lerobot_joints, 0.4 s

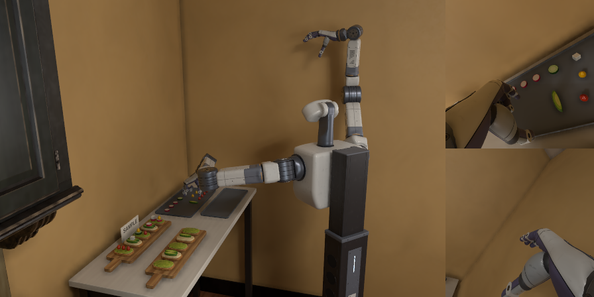R joints 148 19 -29 47 67 -102 11, 376 -179 867, 58 37 -72, 63 36 69, 96, tips 15 -12 123, 21 106 124, 4 106 125, -13 107 122, -28 104 102. L joints 76 62 -79 91 47 -86 87, 597 462 87, -2 0 -100, -55 -84 1, 46, tips 15 -5 125, 15 -89 126, 6 -43 75, -10 -41 66, -21 -39 60. Torso joints 694. Base. Camera -1286 1208 871, 86 -44 -25, -45 -89 -2
{"right_j1.pos": 147.6, "right_j2.pos": 19.0, "right_j3.pos": -29.1, "right_j4.pos": 46.6, "right_j5.pos": 67.4, "right_j6.pos": -102.2, "right_j7.pos": 10.9, "right_grip.pos": 100, "right_thumb_x.pos": 14.9, "right_thumb_y.pos": -12.0, "right_thumb_z.pos": 123.1, "right_index_x.pos": 21.1, "right_index_y.pos": 105.6, "right_index_z.pos": 124.2, "right_middle_x.pos": 3.9, "right_middle_y.pos": 106.3, "right_middle_z.pos": 125.3, "right_ring_x.pos": -12.5, "right_ring_y.pos": 106.7, "right_ring_z.pos": 121.6, "right_little_x.pos": -28.1, "right_little_y.pos": 104.4, "right_little_z.pos": 102.2, "left_j1.pos": 75.8, "left_j2.pos": 62.5, "left_j3.pos": -79.2, "left_j4.pos": 91.4, "left_j5.pos": 47.0, "left_j6.pos": -86.4, "left_j7.pos": 86.7, "left_grip.pos": 48, "left_thumb_x.pos": 15.2, "left_thumb_y.pos": -4.7, "left_thumb_z.pos": 124.6, "left_index_x.pos": 15.4, "left_index_y.pos": -89.0, "left_index_z.pos": 125.9, "left_middle_x.pos": 6.5, "left_middle_y.pos": -43.1, "left_middle_z.pos": 74.6, "left_ring_x.pos": -9.7, "left_ring_y.pos": -40.6, "left_ring_z.pos": 66.3, "left_little_x.pos": -21.0, "left_little_y.pos": -39.0, "left_little_z.pos": 59.6, "t1.pos": 693.8, "forward.pos": 0.0, "left.pos": 0.0, "turn_left.pos": 0.0}

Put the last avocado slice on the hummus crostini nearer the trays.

{"right_j1.pos": 147.7, "right_j2.pos": 19.0, "right_j3.pos": -29.1, "right_j4.pos": 46.6, "right_j5.pos": 67.4, "right_j6.pos": -102.2, "right_j7.pos": 11.0, "right_grip.pos": 100, "right_thumb_x.pos": 14.9, "right_thumb_y.pos": -12.0, "right_thumb_z.pos": 123.1, "right_index_x.pos": 21.1, "right_index_y.pos": 105.6, "right_index_z.pos": 124.3, "right_middle_x.pos": 3.9, "right_middle_y.pos": 106.3, "right_middle_z.pos": 125.3, "right_ring_x.pos": -12.6, "right_ring_y.pos": 106.7, "right_ring_z.pos": 121.6, "right_little_x.pos": -28.1, "right_little_y.pos": 104.3, "right_little_z.pos": 102.2, "left_j1.pos": 75.2, "left_j2.pos": 54.5, "left_j3.pos": -81.2, "left_j4.pos": 79.8, "left_j5.pos": 47.3, "left_j6.pos": -72.0, "left_j7.pos": 72.7, "left_grip.pos": 48, "left_thumb_x.pos": 15.1, "left_thumb_y.pos": -4.8, "left_thumb_z.pos": 124.7, "left_index_x.pos": 15.5, "left_index_y.pos": -89.2, "left_index_z.pos": 125.9, "left_middle_x.pos": 6.5, "left_middle_y.pos": -43.1, "left_middle_z.pos": 74.7, "left_ring_x.pos": -9.7, "left_ring_y.pos": -40.6, "left_ring_z.pos": 66.5, "left_little_x.pos": -20.8, "left_little_y.pos": -38.9, "left_little_z.pos": 59.5, "t1.pos": 693.9, "forward.pos": 0.1, "left.pos": 0.0, "turn_left.pos": 0.0}
